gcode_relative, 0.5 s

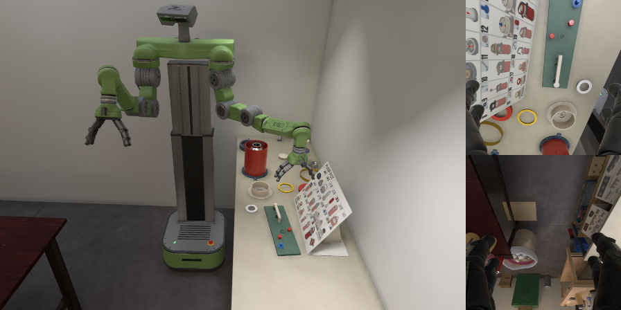R 637 -225 539, 41 -2 -91, 0 100 -2, 126, tips 18 -74 147, 18 74 147, -18 74 147, -18 -74 147. L 451 573 266, 0 -1 -100, 16 -99 1, 126, tips 18 90 137, 18 -89 137, -18 -90 137, -18 89 137. Base. Camera 1683 257 1086, -87 1 -49, -1 100 2

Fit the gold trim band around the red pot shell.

T1 G91 G1 X-0.3 Y0.1 Z0.2
T2 G91 G1 X-99.8 Y61.6 Z-7.4 A0.1 B0.5 C11.4 S126.1
